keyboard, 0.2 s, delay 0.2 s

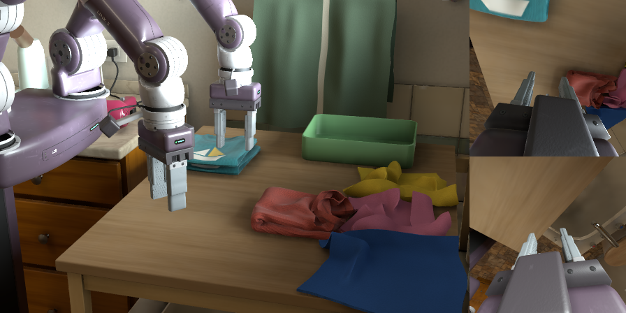R -112 443 1026, 0 100 0, 56 0 -83, 49. L -4 458 1337, -2 100 -5, 96 0 -28, 51. Base. Camera 1383, 0 34 94, 100 1 0

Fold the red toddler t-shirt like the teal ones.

L> d13 f5 s16 l2 x16
